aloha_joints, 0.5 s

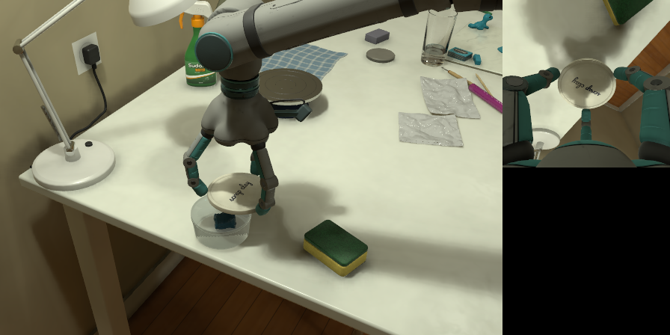R joints -13 49 11 53 3 67 -82, 729 104 92, -1 5 -100, -5 100 5, 111, tips 0 -64 179, 57 33 179, -57 32 179. Camera 364 722 660, 39 -70 -59, -88 -48 0
[-0.220, 0.859, 0.195, 0.922, 0.057, 1.167, -1.425, 0.60, 0.000, -0.064, 0.179, 0.057, 0.033, 0.179, -0.057, 0.032, 0.179]

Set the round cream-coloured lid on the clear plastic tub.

[-0.240, 0.973, 0.143, 0.793, 0.071, 1.225, -1.407, 0.52, 0.000, -0.061, 0.179, 0.053, 0.031, 0.179, -0.053, 0.030, 0.179]
